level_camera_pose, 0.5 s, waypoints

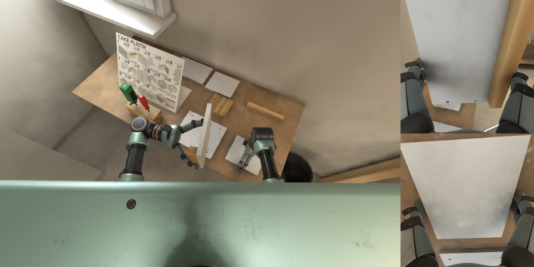R 238 824 265, 0 100 0, -49 0 -87, 126, tips 0 -89 137, 12 88 138, -12 88 138. L 8 543 215, 96 -5 -28, -27 11 -96, 126, tips 0 82 140, 12 -82 142, -12 -82 142. Base. Camera 830, 0 91 42, 100 0 0
R560706316500600500451500413126t500500500i500500500m500500500 L502636304596495472473511404126t500500500i500500500m500500500 B500500500

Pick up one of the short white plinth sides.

R560706316500600500450500413126t500510507i500487508m500491506 L502636304596496472473511404126t500453510i500545509m500540509
